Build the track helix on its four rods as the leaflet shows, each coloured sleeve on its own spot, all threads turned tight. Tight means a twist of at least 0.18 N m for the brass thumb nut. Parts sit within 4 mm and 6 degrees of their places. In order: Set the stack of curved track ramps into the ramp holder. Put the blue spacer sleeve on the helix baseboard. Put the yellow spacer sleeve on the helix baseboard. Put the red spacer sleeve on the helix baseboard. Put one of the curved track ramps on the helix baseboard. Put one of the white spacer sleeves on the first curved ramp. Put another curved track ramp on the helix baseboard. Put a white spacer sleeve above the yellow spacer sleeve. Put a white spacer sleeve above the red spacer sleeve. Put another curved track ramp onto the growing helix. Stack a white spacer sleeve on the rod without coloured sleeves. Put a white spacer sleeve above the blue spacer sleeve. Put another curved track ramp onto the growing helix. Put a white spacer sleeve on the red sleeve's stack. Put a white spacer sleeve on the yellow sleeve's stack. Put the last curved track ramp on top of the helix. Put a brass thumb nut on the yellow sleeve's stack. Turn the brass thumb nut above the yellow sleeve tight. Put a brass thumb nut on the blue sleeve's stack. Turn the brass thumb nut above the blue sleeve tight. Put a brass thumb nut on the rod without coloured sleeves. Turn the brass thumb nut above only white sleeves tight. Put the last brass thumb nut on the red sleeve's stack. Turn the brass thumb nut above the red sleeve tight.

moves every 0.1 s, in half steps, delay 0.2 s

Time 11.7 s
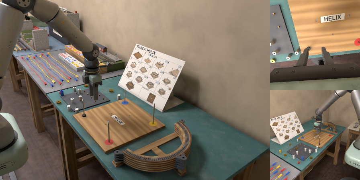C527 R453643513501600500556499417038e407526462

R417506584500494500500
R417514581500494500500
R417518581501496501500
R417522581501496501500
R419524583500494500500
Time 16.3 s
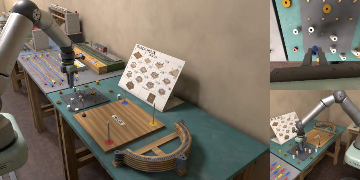C527 R421653563500600500566500425016e403542491

R618474476
R616474477
R616474477
R616472477
R615474476
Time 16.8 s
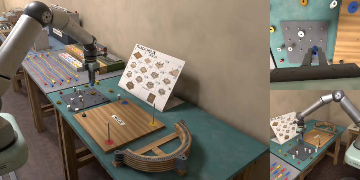C527 R450646557500600500566500425016e414543487

R616474477
R613474478
R598478480
R578488484
R549504490
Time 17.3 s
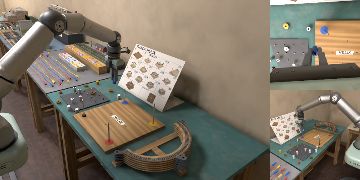C527 R482638550500600500566500425016e428551484

R525518496
R510514498
hold
hold
hold
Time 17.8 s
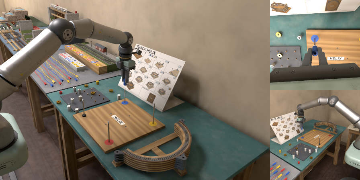C527 R495639548500600500566500425016e435558484

hold
hold
R500516500
R500530503
R501530501
R500524500
